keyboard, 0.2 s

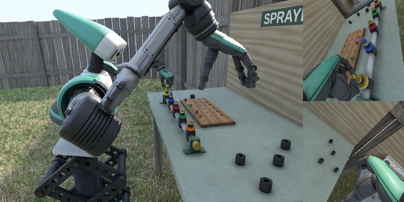R 179 129 516, 1 100 0, 99 -1 11, 96, tips 15 -12 123, 21 106 124, 4 106 125, -13 107 122, -28 104 102. L 93 364 1388, 5 100 -3, -70 6 71, 2, tips 18 -34 106, 19 -57 109, 6 -45 63, -10 -42 56, -22 -42 51. Base. Camera 485, -1 31 95, 100 5 0

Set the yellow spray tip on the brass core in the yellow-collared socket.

L> x2 thumb 0 3 3 index -1 -7 5
